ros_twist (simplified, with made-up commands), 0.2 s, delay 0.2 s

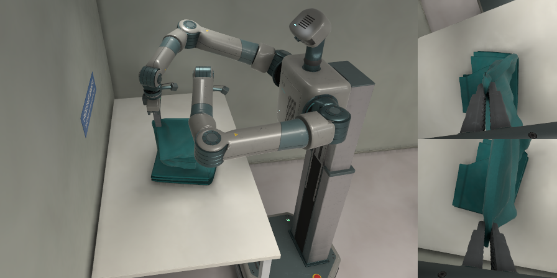R 641 -157 1130, -6 -25 -97, 18 95 -25, 10. L 446 -119 1131, -6 -25 -97, 19 95 -25, 8. Base. Camera 693 1141 2007, -16 -78 -60, -98 21 -1

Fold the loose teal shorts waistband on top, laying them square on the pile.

right_twist: {linear: {x: -0.010, y: -0.112, z: -0.003}, angular: {x: -0.12, y: -0.01, z: -0.09}}
right_gripper: {position: 0.006}
left_twist: {linear: {x: -0.010, y: -0.098, z: 0.002}, angular: {x: -0.14, y: 0.05, z: -0.09}}
left_gripper: {position: 0.004}
cmd_vel: {linear: {x: 0.000, y: 0.000}, angular: {z: 0.00}}
